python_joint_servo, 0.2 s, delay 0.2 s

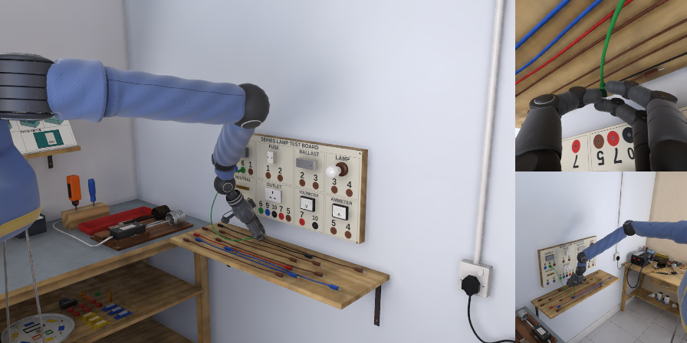R joints 82 41 -116 77 -51 -32 96, 947 -468 873, 41 -35 -84, 82 54 18, 0, tips 0 -10 159, 15 15 161, -15 0 157. Torso joints 887. Base. Camera -832 -1059 1577, 92 31 -24, 32 -95 -1
arm.servo_j([1.433, 0.707, -2.016, 1.350, -0.898, -0.558, 1.675])
arm.gripper.move(0.000)
arm.move_thumb(0.000, -0.010, 0.159)
arm.move_index(0.015, 0.015, 0.161)
arm.move_middle(-0.015, 0.000, 0.157)
torso.move(0.887)
base.move(0.000, 0.000, 0.000)

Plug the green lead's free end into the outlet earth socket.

arm.servo_j([1.465, 0.708, -2.097, 1.362, -0.691, -0.479, 1.375])
arm.move_thumb(0.000, 0.006, 0.147)
arm.move_index(0.015, -0.004, 0.151)
arm.move_middle(-0.015, -0.009, 0.151)
